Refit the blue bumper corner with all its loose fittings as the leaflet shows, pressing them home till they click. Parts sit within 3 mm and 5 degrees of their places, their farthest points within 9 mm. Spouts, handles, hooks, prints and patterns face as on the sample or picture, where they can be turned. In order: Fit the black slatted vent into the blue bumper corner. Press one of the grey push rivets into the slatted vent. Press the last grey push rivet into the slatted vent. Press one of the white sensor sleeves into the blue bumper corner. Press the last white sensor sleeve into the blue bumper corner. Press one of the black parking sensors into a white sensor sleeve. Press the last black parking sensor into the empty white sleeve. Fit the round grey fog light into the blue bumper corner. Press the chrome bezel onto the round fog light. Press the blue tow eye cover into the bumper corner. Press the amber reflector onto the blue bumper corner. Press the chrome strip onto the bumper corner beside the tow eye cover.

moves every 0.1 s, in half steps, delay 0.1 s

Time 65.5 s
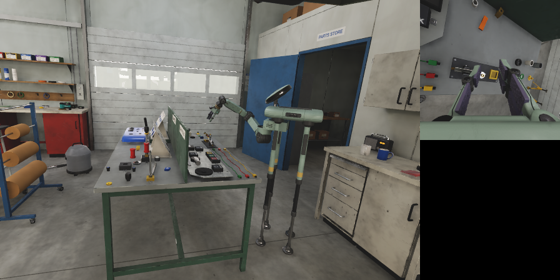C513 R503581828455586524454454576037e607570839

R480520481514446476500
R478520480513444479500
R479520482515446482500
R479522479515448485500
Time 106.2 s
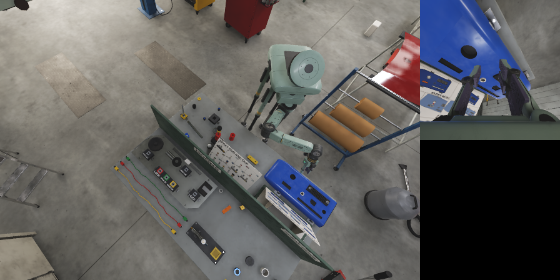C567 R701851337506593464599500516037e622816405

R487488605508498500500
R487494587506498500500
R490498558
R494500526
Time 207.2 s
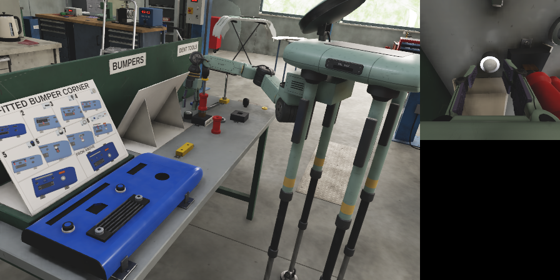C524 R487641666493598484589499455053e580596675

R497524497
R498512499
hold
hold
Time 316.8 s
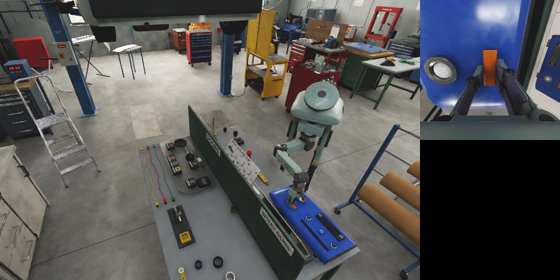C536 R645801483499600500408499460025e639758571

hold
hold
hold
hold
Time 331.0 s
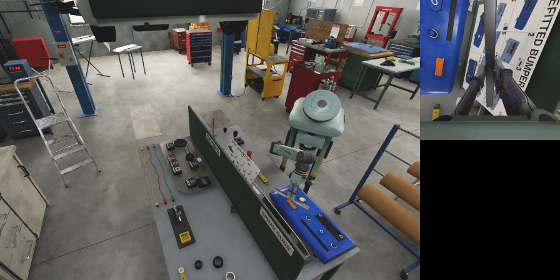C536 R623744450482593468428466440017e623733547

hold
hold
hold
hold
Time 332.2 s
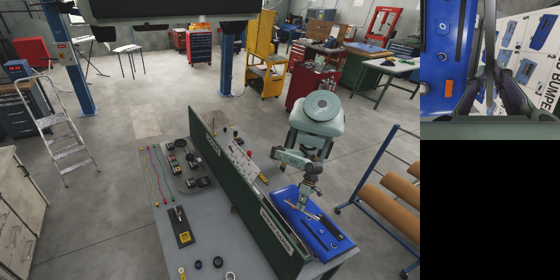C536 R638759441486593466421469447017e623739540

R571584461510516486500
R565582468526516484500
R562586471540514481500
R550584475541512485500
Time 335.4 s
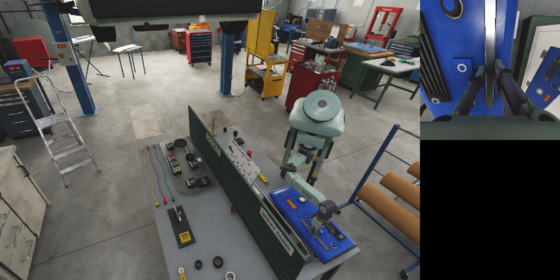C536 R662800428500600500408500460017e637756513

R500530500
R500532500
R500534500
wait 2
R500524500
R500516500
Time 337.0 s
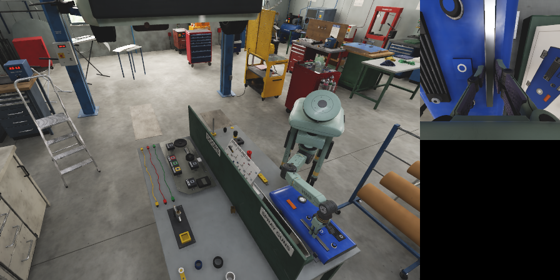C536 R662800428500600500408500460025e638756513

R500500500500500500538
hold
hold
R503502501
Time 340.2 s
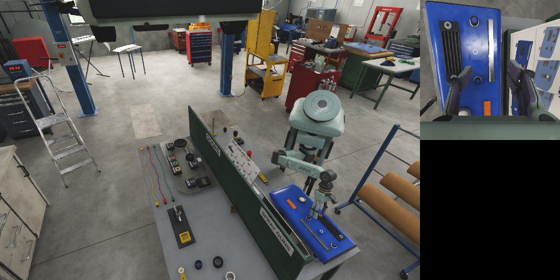C536 R665772442493594466409480464070e624743535

done
